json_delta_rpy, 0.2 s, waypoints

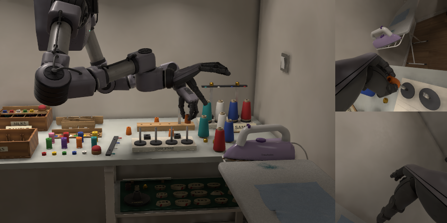R 506 -353 419, 80 -19 -57, 58 4 81, 96, tips 15 -12 123, 26 105 124, 5 106 125, -16 106 122, -40 102 103. L 506 222 156, 0 0 -100, -71 71 0, 18, tips 15 -29 124, 22 -61 126, 5 -63 125, -12 -43 56, -28 -40 51. Base. Camera 213 -1674 704, 10 96 -26, 99 -10 1

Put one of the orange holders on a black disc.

{"right": {"position": {"x": -0.3, "y": 0.1, "z": -0.1}, "rotation": {"roll": 0.1, "pitch": 0.1, "yaw": 0.1}, "thumb": {"thumb_x": 0.0, "thumb_y": 0.1, "thumb_z": 0.0}, "index": {"index_x": 0.0, "index_y": -0.1, "index_z": 0.0}, "ring": {"ring_x": 0.0, "ring_y": -0.1, "ring_z": 0.0}}, "left": {"position": {"x": 0.3, "y": -0.3, "z": -2.8}, "rotation": {"roll": 0.0, "pitch": -0.2, "yaw": 0.1}, "grip": 0.03, "thumb": {"thumb_x": 2.0, "thumb_y": -14.9, "thumb_z": -4.0}, "index": {"index_x": -1.0, "index_y": 8.8, "index_z": -2.9}, "middle": {"middle_x": 0.0, "middle_y": 5.8, "middle_z": -2.1}, "ring": {"ring_x": 0.1, "ring_y": -0.1, "ring_z": 0.0}, "little": {"little_x": 0.4, "little_y": 0.7, "little_z": 0.7}}}
